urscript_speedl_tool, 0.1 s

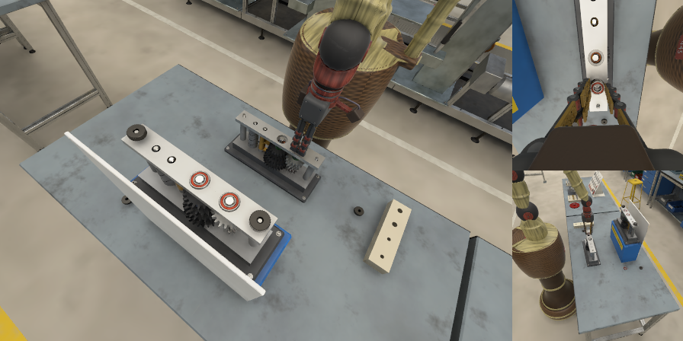R 168 491 387, 0 100 0, 58 0 81, 30. Base. Camera 675, 7 86 51, 100 -8 0

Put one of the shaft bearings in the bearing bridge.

speedl(in_tool([-0.003, 0.005, 0.025, 0.00, 0.00, 0.00]), a=5)
rq_move(255)
set_base([0.000, 0.000, 0.00])
